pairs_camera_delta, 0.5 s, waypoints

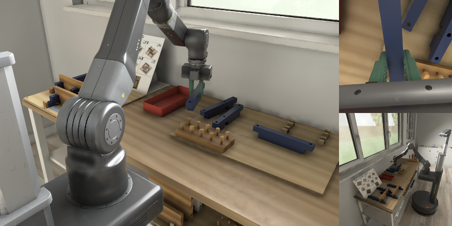R 105 -73 1210, 1 89 46, 95 14 -28, 24. Base. Camera 609, 0 -90 -44

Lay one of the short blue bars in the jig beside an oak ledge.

position x=-197 y=-19 z=+30 rotation rx=+0.1 ry=-20.9 rz=-10.1 grip=-24 | base forward=+0 left=+0 turn_left=+0.0
